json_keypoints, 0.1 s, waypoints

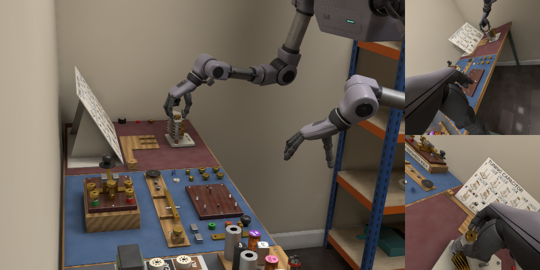R 497 -357 130, 4 -2 -100, 100 -7 4, 32, tips 15 23 124, 23 70 125, 5 70 125, -11 40 65, -27 38 59. L 368 289 188, 3 -4 -100, -64 77 -5, 96, tips 15 12 123, 26 -105 124, 5 -106 125, -16 -106 122, -40 -102 103. Base. Camera 1228 1324 721, -42 -84 -34, -90 43 5
{"right": {"points": [491.6, -354.3, 249.4, 470.7, -354.9, 128.5, 522.3, -358.4, 130.7], "thumb": [14.9, 23.4, 124.2], "index": [22.6, 70.4, 125.3], "middle": [5.0, 69.9, 125.0], "ring": [-11.3, 39.8, 65.5], "little": [-27.1, 37.9, 59.2]}, "left": {"points": [364.1, 293.9, 308.2, 330.9, 333.4, 185.3, 405.0, 244.4, 191.4], "thumb": [15.0, 12.0, 123.1], "index": [25.9, -105.4, 124.4], "middle": [5.0, -106.2, 125.3], "ring": [-16.1, -106.3, 121.7], "little": [-39.7, -102.0, 103.2]}, "base": [0.0, 0.0, 0.000]}

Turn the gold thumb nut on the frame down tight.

{"right": {"points": [492.8, -358.9, 250.8, 474.5, -366.8, 129.8, 521.1, -345.9, 132.2], "thumb": [14.7, 23.1, 123.9], "index": [22.2, 69.7, 125.3], "middle": [5.0, 70.1, 125.0], "ring": [-11.5, 39.8, 65.6], "little": [-27.4, 38.0, 59.3]}, "left": {"points": [364.6, 293.6, 308.6, 331.0, 332.9, 185.8, 406.0, 244.6, 191.8]}, "base": [0.4, 0.3, 0.000]}
